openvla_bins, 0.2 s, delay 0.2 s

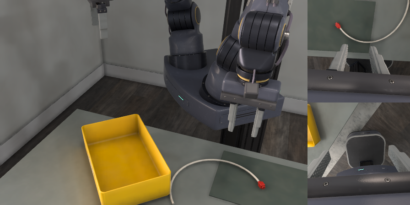R -158 -217 932, 0 85 53, -34 -50 80, 110. L 200 56 720, 0 84 54, -92 -21 33, 40. Camera 581, 0 -85 -53

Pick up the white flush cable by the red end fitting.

128 128 128 128 128 128 255 142 151 132 129 95 106 94
